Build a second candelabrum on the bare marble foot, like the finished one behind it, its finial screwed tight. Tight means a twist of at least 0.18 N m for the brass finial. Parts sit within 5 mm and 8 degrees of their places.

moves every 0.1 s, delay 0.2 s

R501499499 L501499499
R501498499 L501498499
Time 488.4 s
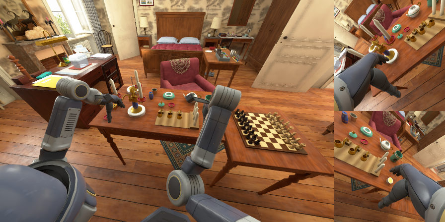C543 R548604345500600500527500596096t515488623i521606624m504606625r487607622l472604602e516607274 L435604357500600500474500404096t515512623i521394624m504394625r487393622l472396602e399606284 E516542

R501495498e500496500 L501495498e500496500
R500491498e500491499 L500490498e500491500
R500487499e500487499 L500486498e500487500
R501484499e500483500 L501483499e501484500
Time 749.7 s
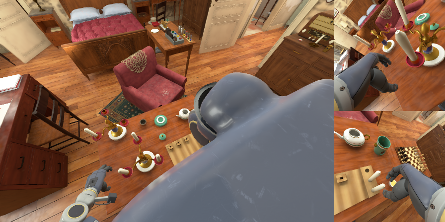C558 R579680313489598483541521589034t515522624i524571625m506571625r490540566l479539560e558606225 L427670252500600500525500403065t515494624i524413626m506413625r490460566l478461560e497621189 E455557

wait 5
R499500500
hold
R499500500
hold
hold
R499507498
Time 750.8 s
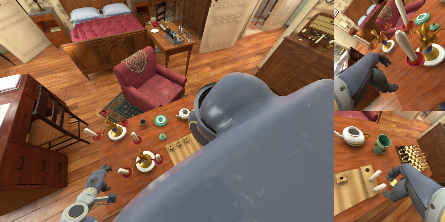C558 R579681313489598482542521588034t515522624i524571625m506571625r490540566l479539560e558607225 L427670252500600500525500403065t515494624i524413626m506413625r490460566l478461560e497621189 E455557

R498515497500500499500
R498521496
R497524495
R497524495
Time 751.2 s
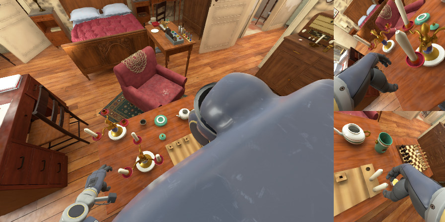C558 R578687312489598482542521588034t515522624i524571625m506571625r490540566l479539560e556608225 L427670252500600500525500403065t515494624i524413626m506413625r490460566l478461560e497621189 E455557

R498521496
R498517497
R498514497t500503500i500496500m500496500
R498511497t500504500i500495500
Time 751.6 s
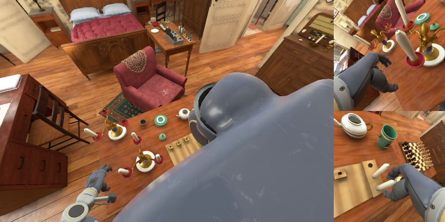C558 R577696311489598482542521588034t515522624i524571625m506571625r490540566l479539560e555610227 L427670252500600500525500403065t515494624i524413626m506413625r490460566l478461560e497621189 E455557

R499508498t500504500m500496500
Rt500501500i500499500m500499500
Rt501508499i499496499m500496499r500500499l500500499
Rt500501500i500499500m500499500r499500500l500501500
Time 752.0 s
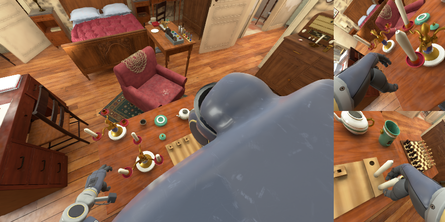C558 R577700310489598482542521588026t515526624i524566625m506567625r490540566l479539560e554611227 L427670252500600500525500403065t515494624i524413626m506413625r490460566l478461560e497621189 E455557

R500500500t500506499i499496499m500497499r500500499l500500499
Rt499502501i500497501m500496501r500500501l500500501
hold
Rt500502501i500497501m500496501
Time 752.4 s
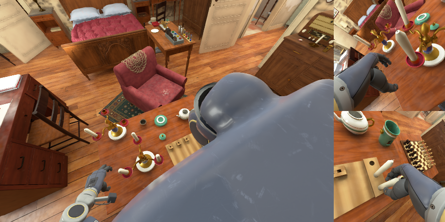C558 R577700310489598482542521588017t515531624i523563625m506564625r490540565l478539559e554611227 L427670252500600500525500403065t515494624i524413626m506413625r490460566l478461560e497621189 E455557

Rt500499500i500494500m501500500
Ri500493500
Rt500504499i500498499m500498499
Rt501515496i499496498m499493498r500500498l501500498
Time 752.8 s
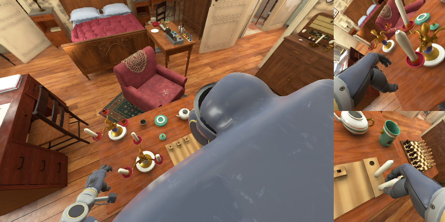C558 R577700310489598482542521588016t515529625i524558626m507562626r490540566l478539560e554611227 L427670252500600500525500403065t515494624i524413626m506413625r490460566l478461560e497621189 E455557

Rt502520494i499494497m499491497r500500497
Rt502515496i499494498m500493498r500500497l501500497
Rt502516495i498492497m500492496r500500497
Rr500500497l501500497
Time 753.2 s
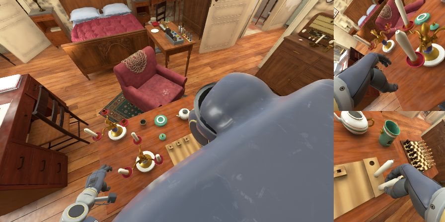C558 R577700310489598482542521588012t515533624i524558626m506561626r490540564l479539558e554611227 L427670252500600500525500403065t515494624i524413626m506413625r490460566l478461560e497621189 E455557

Rr500500497
Ri499493497r500500497l500500498
Rr500500497l500500498
R499496500
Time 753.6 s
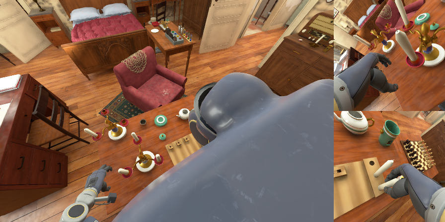C558 R577700310489598482542521588012t515533624i524558625m507560625r490540560l479539555e554611227 L427670252500600500525500403065t515494624i524413626m506413625r490460566l478461560e497621189 E455557

R499490500501500499500m499492497r500501498l500501498
R499482499502499498500e504490491
R499475499502499499500e511483489
R493471503502497499500r499501499l500501499e511484491
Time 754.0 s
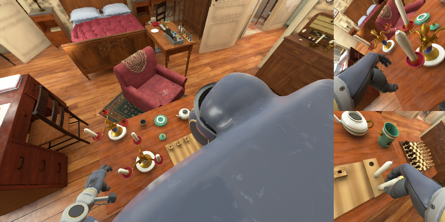C558 R577695310491598484542519589012t515533624i524558625m506560625r490541558l479540552e554609225 L427670252500600500525500403065t515494624i524413626m506413625r490460566l478461560e497621189 E455557

R484470508502495499500e504489493
R474472513502493499500t502516495i498492498r500501499l500501499e504493497
R465474516502492499500t502519494i498491497m500491496r500501499l500501499e502499500
R458477518502491500500t502521492i498490496m500490495
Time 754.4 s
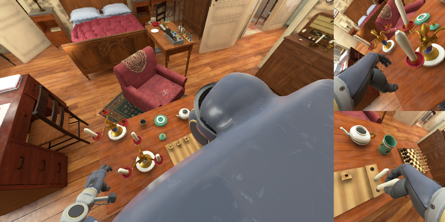C558 R570683313494599486536515592012t515533624i524558625m506560625r490542557l478541552e557603222 L427670252500600500525500403065t515494624i524413626m506413625r490460566l478461560e497621189 E455557

R455479519502491500500i498489496m500489495r500501499
R454482519502491499500t502519493i498491496m500490495
R454484519502491499500t502517494i498492497m499491496
R454484518502490500500t501515496m499492497
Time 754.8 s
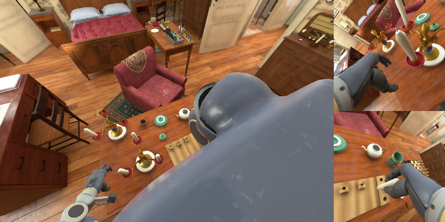C558 R551673321497599489523512597011t515533624i524558625m507560625r490543556l478542551e555608225 L427670252500600500525500403065t515494624i524413626m506413625r490460566l478461560e497621189 E455557

R453485517502490500500
R452486516502491500500i499492498
R452487516502491500500
R452487515502491500500
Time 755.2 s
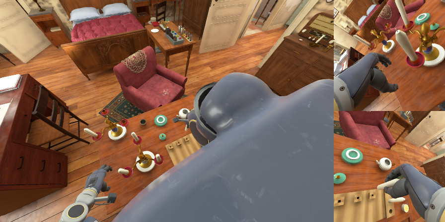C558 R530667329499600492509508599012t515533625i523558625m506560625r490543556l478542551e553617233 L427670252500600500525500403065t515494624i524413626m506413625r490460566l478461560e497621189 E455557

R452488515502491501500
R452488514502490501500
R451489513502490500500
R451489513503491500500
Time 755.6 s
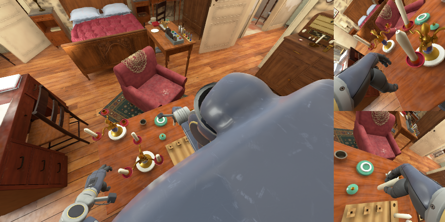C558 R509661336500600495494505600012t515533625i524558626m506560625r490543556l478542551e550626247 L427670252500600500525500403065t515494624i524413626m506413625r490460566l478461560e497621189 E455557

R451489513503491501500
R451489512502491501500
R451490511502491500500
R451490510502491500500
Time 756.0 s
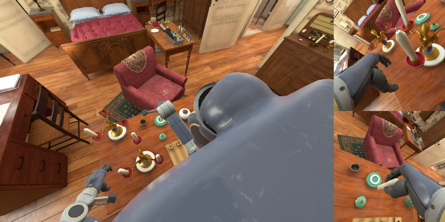C558 R487657342500600498480502598012t515533625i524558626m506560625r490543556l478542551e541633263 L427670252500600500525500403065t515494624i524413626m506413625r490460566l478461560e497621189 E455557

R451490510501491501500
R451490510500491501500
R450490509500490501500
R451491509500491500500t501516494i498492497m500491496
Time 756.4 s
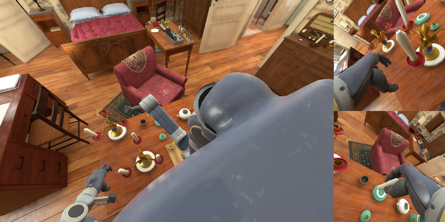C558 R465652347500600500467500594012t515533625i524558626m506560625r490543556l478542551e529635278 L427670252500600500525500403065t515494624i524413626m506413625r490460566l478461560e498621189 E455557

R450491508501491500500t501518493i498491496m500490495
R450491507501491501500t502520493i498490496m500489495
R450492507500491501500t502521492
R450493506500491501500i498490496
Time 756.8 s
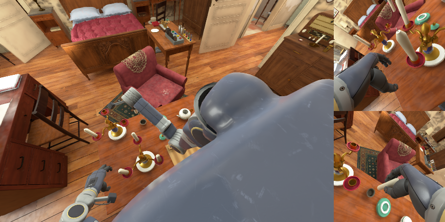C558 R442649351501600500453500589011t515533624i523558625m506560625r490543556l478542551e514632291 L427670251500600500525500403065t515494624i524413626m506413625r490460566l478461560e498621189 E455557

R450493505500491501500
R450493505500490501500
R450494505501490501500
R451496503501491501500
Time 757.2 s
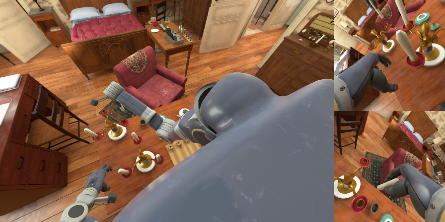C558 R419646354500600499441501581011t515533624i523558625m507560625r490543556l478542551e500624301 L427670251500600500525500403065t515494624i524413626m506413625r490460566l478461560e498621189 E455557

R453497502500492501500
R457499502500493501500
R464501501501494501500
R472504500501494501500
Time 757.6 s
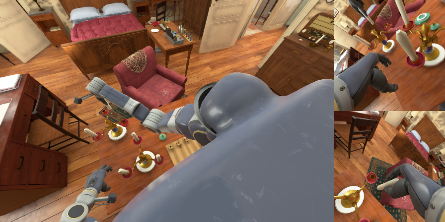C558 R398645356500600499431501573011t515533624i523558625m507560625r490543556l478542551e486613307 L427670251500600500525500403065t515494624i524413626m506413625r490460566l478461560e498621189 E455557

R481508499500495501500
R489510499
R496509500500499501500
R500507500t501518494i498491497m499490495
